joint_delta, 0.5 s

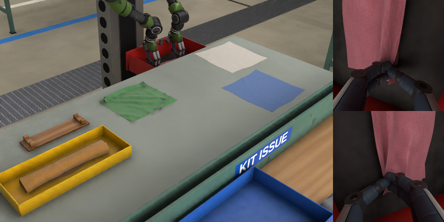R joints -77 -7 61 25 -62 65, 137 23 684, 31 -1 -95, 95 -1 31, 0, tips 0 -7 145, 12 3 146, -12 4 146. L joints -3 -31 77 1 -68 2, 139 218 683, 31 0 -95, -95 1 -31, 0, tips 0 7 145, 12 -3 147, -12 -3 146. Torso joints 782. Base. Camera 1650 -1385 1724, -59 59 -54, 70 72 2

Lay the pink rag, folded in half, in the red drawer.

R498501497501503500532t500481500i500522500m500520500 L500500500499500500532t500519501i500479500m500480500 B500500500
